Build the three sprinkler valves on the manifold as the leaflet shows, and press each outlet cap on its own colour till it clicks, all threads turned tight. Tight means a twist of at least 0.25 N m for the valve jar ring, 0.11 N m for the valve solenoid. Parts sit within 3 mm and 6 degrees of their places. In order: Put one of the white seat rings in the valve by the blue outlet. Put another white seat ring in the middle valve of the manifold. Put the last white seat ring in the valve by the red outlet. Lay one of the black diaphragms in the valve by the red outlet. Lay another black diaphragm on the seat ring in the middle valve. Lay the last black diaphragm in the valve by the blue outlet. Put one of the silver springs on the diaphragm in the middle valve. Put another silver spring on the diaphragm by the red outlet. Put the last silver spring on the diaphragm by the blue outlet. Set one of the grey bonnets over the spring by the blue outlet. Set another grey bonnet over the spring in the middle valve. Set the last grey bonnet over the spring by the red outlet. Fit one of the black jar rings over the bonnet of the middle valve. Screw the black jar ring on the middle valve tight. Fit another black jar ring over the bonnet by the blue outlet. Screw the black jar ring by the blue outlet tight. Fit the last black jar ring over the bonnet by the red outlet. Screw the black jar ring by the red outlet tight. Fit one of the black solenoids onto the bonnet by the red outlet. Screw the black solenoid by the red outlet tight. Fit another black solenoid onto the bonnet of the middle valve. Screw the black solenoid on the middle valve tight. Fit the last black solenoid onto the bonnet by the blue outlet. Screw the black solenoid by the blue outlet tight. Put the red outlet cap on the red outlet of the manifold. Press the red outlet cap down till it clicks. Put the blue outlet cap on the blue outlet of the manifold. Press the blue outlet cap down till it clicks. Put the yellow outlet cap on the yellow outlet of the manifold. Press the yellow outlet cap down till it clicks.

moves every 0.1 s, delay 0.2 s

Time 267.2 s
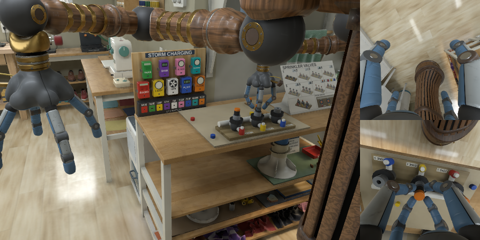C524 R598623572501600500403501522035t500473679i528500679m500528679r472500679e701542562 L425577387500600499435501576195t500610679i610500679m500390679r390500679e471518478

R500498499500452500500
R500499499500452500500e494478508
R500499499500452500500
R500499499500452500500
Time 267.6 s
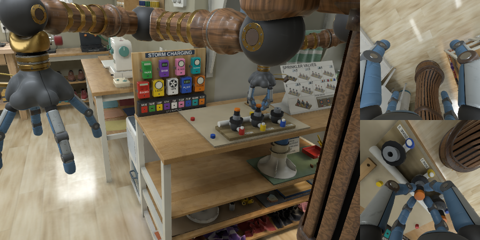C524 R598623572500600500418500442035t500473679i528500679m500528679r472500679e700532565 L425577387500600499435501576195t500610679i610500679m500390679r390500679e471518478

R500499499500452500500
R501499499500452500500
R500499499500452500500t500501500i499500500m500499500r501500500e493482506
R500499499500452500500t500505500i496500500m500495500r505500500
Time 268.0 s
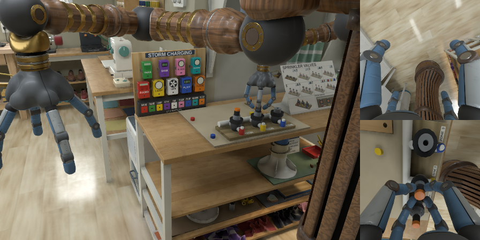C524 R598623572500600500470500405035t500473679i528500679m500528679r472500679e698523567 L425577387500600499435501576195t500610679i610500679m500390679r390500679e471518478

R500499498500452500500
R500498499500460501500t500505500i495500500m500495500r505500500
R500499499500479501500t500505500i495500500m500495500r505500500
R501499499500502500500t500503500i500500499m500495500r505500500e496498502
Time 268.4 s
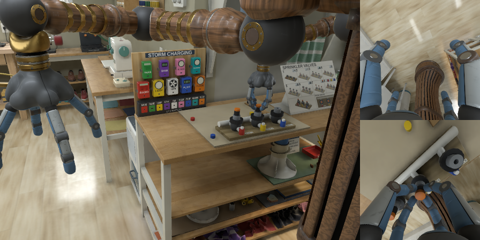C524 R598623572500600500551500414029t500476679i525500679m500525679r475500679e695515569 L425577387500600499435501576195t500610679i610500679m500390679r390500679e471518478

R501499498500527500500t500500499i501500500m500500499r505500500
R500500498500543500500t500504498i496500498m500496497r503500498
R500500499500548500500t500508496i489500496m500490495r507500496
R501499499500548500500t500512495i483500493m500486494r512499493
